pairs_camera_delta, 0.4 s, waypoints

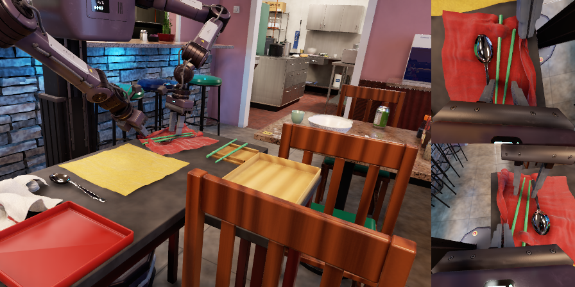R -257 -39 1115, 31 50 81, 85 24 -46, 2. L -151 -51 1166, -18 95 24, -66 -30 69, 35. Base. Camera 379, 8 -94 -33

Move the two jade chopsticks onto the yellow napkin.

R: position x=+0 y=+0 z=+0 grip=+1 | L: position x=+0 y=+16 z=+3 rotation rx=-0.5 ry=+0.4 rz=+0.0 grip=+1 | base forward=+0 left=+0 turn_left=+0.0
